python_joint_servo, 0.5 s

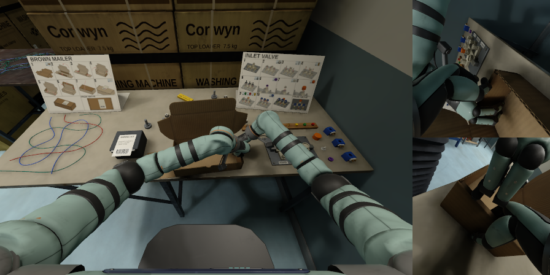R joints 38 27 -28 72 105 -100 -42, 475 -141 897, 0 -1 -100, -13 99 -1, 5, tips 13 32 103, 18 49 105, 3 50 103. L joints 50 8 -57 86 51 -70 4, 442 -135 950, 38 4 -92, -14 99 -1, 0, tips 30 -53 88, 17 -35 53, 5 -33 54. Torso joints 355. Base. Head 0 49. Camera 87 -1 1481, 63 0 -77, 0 -100 0
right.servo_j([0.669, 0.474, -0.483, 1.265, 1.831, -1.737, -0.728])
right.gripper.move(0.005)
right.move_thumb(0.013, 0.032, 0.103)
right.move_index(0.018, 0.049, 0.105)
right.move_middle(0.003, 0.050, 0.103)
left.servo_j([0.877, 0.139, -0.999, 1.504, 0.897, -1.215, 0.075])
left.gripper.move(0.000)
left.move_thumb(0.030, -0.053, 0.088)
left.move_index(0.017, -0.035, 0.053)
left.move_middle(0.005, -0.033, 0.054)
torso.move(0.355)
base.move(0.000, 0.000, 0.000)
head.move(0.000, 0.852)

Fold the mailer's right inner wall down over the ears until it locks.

right.servo_j([0.673, 0.479, -0.483, 1.273, 1.840, -1.742, -0.719])
right.gripper.move(0.019)
right.move_thumb(0.013, 0.022, 0.103)
right.move_index(0.018, 0.057, 0.105)
right.move_middle(0.003, 0.057, 0.104)
left.servo_j([0.879, 0.141, -0.997, 1.512, 0.898, -1.225, 0.080])
left.move_thumb(0.029, -0.055, 0.085)
left.move_index(0.017, -0.036, 0.053)
left.move_middle(0.005, -0.034, 0.054)
